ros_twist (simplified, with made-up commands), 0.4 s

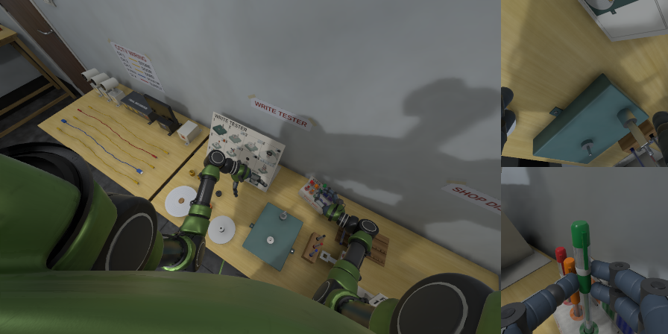R 517 -218 148, 86 43 -26, 45 -89 3, 8, tips 0 -13 145, 12 13 146, -12 12 147. L 441 113 145, -15 -40 -90, 39 -86 31, 126, tips 0 75 145, 12 -74 147, -12 -74 147. Base. Camera 97 17 977, 48 13 -87, 26 -97 0

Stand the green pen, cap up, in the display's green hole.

right_twist: {linear: {x: -0.001, y: 0.002, z: -0.065}, angular: {x: 0.00, y: 0.00, z: 0.00}}
right_gripper: {position: 0.000}
right_thumb: {thumb_x: 0.000, thumb_y: 0.000, thumb_z: 0.000}
right_index: {index_x: 0.000, index_y: 0.000, index_z: 0.000}
right_middle: {middle_x: 0.000, middle_y: 0.000, middle_z: 0.000}
left_twist: {linear: {x: 0.000, y: 0.000, z: 0.000}, angular: {x: 0.00, y: 0.00, z: 0.00}}
left_gripper: {position: 0.126}
left_thumb: {thumb_x: 0.000, thumb_y: 0.000, thumb_z: 0.000}
left_index: {index_x: 0.000, index_y: 0.000, index_z: 0.000}
left_middle: {middle_x: 0.000, middle_y: 0.000, middle_z: 0.000}
cmd_vel: {linear: {x: 0.000, y: 0.000}, angular: {z: 0.000}}
